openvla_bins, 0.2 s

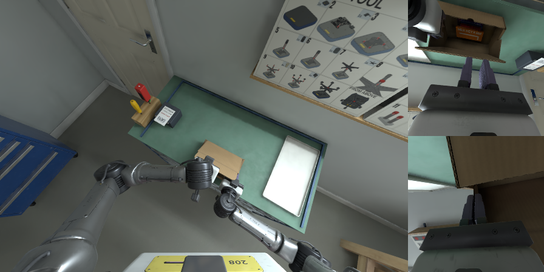R 153 196 723, 41 -48 78, -86 -47 17, 2. L 14 125 602, 16 7 98, -87 -45 18, 18. Base. Head 0 69. Camera 852, 0 -36 -93

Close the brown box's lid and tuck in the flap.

128 128 128 128 127 128 0 136 129 139 120 125 131 49 128 128 128 128 128
